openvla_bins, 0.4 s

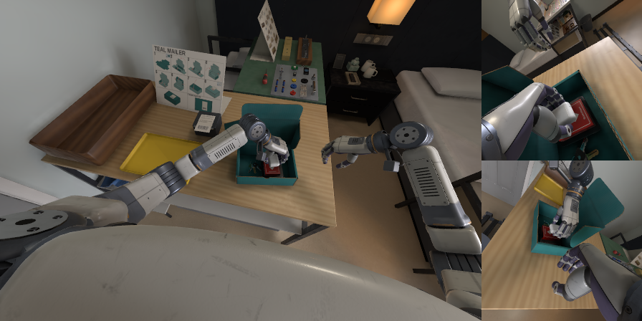R 340 9 605, 0 55 84, -85 -44 29, 31, tips 15 24 124, 21 70 125, 4 70 126, -12 70 122, -27 72 109. L 141 2 693, -1 54 84, -100 6 -4, 41, tips 15 -18 124, 21 -74 125, 4 -74 125, -13 -73 122, -28 -90 109. Base. Head 11 57. Camera 1542, 0 -54 -84

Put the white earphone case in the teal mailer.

128 128 128 128 128 128 82 128 128 128 128 128 128 128 128 128 128 128 128 128 128 128 128 134 137 128 128 128 69 128 128 128 128 128 128 128 128 128 128 128 128 128 128 128 128 128 128 128 128
